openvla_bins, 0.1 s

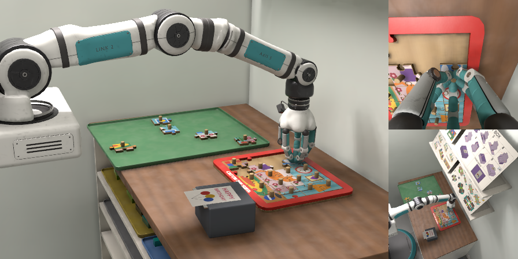R 290 79 1629, 0 94 34, 83 19 -52, 6, tips 0 -11 146, 11 -4 147, 7 9 147, -6 9 146, -10 -3 147. Base. Camera 1423, 0 -94 -34

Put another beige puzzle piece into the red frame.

128 128 128 128 128 128 12 128 128 128 128 128 128 128 129 128 128 129 128 128 128 128 128 128 128
